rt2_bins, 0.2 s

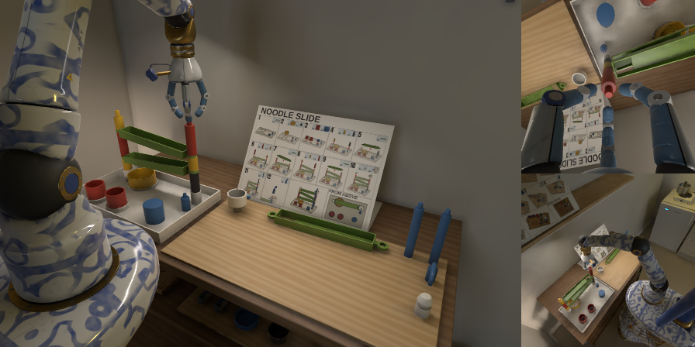R 532 134 289, 1 0 -100, 77 64 1, 38, tips 0 -27 147, 24 13 147, -23 13 146. Base. Camera -151 -484 554, 78 45 -44, 50 -87 0

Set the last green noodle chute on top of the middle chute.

0 132 107 139 128 128 118 182 128 127 128 129 129 128 127 129 128 128 128 128
